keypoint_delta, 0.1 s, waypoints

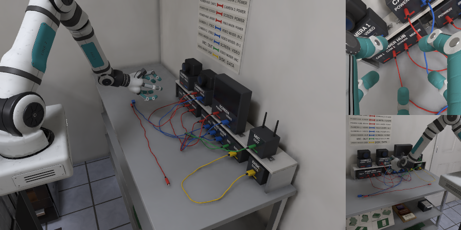R -86 540 1110, 82 42 40, -39 91 -16, 72, tips 0 -44 146, 41 -14 146, 26 36 146, -26 36 146, -41 -14 146. Base. Camera 755, 0 53 85, 100 0 0

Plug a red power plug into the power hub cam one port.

R501501501502495500499503497t500500500i500500500m500500500r500500500l500500500 B509545500
